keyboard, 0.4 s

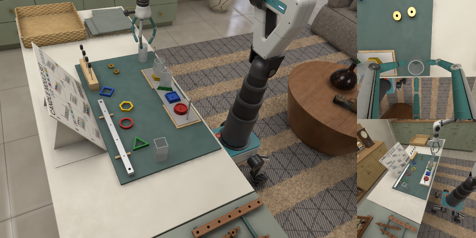R -107 772 1242, 0 100 0, 8 0 100, 60, tips 0 -36 199, 32 19 199, -31 18 199. Base. Camera 1664, 7 73 68, 99 -10 0

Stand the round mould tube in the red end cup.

> a1 f33
